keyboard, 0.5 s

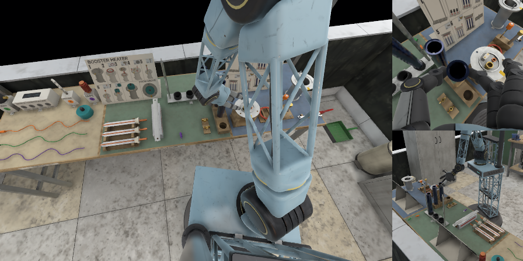R 156 688 596, 43 70 57, 80 0 -60, 41, tips 0 -33 175, 30 104 172, 0 31 177, -30 104 172. Camera 1688, 0 88 47, 100 0 0

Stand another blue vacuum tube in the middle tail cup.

> a33 r60 l1 x15 thumb 0 -1 1 index 0 -6 2 middle 0 2 0 ring 0 -6 2
